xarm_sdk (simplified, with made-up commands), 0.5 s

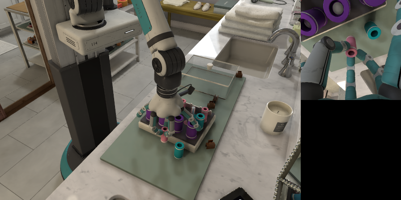R 604 -88 111, 0 0 -100, 46 -89 0, 17, tips 0 -16 145, 103 -33 137, 11 14 145, -10 13 145, -102 -33 138. Base. Camera 970 -501 672, -57 54 -62, 69 73 0
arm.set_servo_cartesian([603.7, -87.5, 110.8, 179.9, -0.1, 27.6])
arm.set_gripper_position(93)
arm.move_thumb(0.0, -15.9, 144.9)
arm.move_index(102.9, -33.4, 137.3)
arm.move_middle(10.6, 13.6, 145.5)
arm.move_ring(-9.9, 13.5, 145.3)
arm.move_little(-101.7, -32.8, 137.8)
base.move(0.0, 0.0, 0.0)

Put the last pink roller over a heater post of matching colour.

arm.set_servo_cartesian([601.0, -15.9, 182.6, 179.9, -0.1, 11.6])
arm.set_gripper_position(15)
arm.move_thumb(0.0, -3.3, 138.0)
arm.move_index(90.8, -29.6, 144.2)
arm.move_middle(2.9, 3.7, 139.0)
arm.move_ring(-2.9, 4.4, 139.1)
arm.move_little(-91.1, -29.1, 144.1)
